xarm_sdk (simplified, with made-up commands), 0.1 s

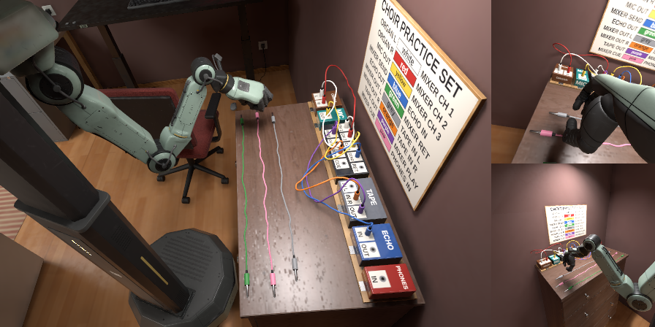R 480 -352 104, 34 1 -94, 16 -99 5, 10, tips 23 36 129, 24 77 130, 8 53 89, -14 48 80. Base. Camera -319 -712 797, 57 32 -76, 36 -92 -12
arm.set_servo_cartesian([480.2, -352.3, 104.1, 176.9, -19.8, 10.5])
arm.set_gripper_position(71)
arm.move_thumb(22.5, 36.0, 129.0)
arm.move_index(23.7, 76.8, 130.2)
arm.move_middle(8.2, 52.6, 89.2)
arm.move_ring(-13.8, 48.4, 79.9)
base.move(0.0, 0.0, 0.0)

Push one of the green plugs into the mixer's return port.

arm.set_servo_cartesian([460.4, -323.4, 81.6, 178.4, -17.4, 19.1])
arm.set_gripper_position(72)
arm.move_thumb(22.4, 36.1, 129.0)
arm.move_index(23.6, 76.2, 129.5)
arm.move_middle(8.2, 52.7, 89.3)
arm.move_ring(-13.8, 48.4, 80.0)
